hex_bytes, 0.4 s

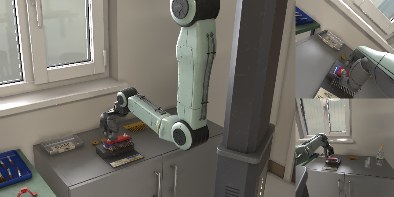R -155 761 1456, 0 100 0, -57 0 82, 5, tips 22 39 128, 24 74 130, 8 52 90, -14 49 80. Base. Camera 1653, 1 36 93, 100 -2 0

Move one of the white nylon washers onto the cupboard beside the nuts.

7FF8088A6800800800F3F800800800800800800800800800800800800800800800
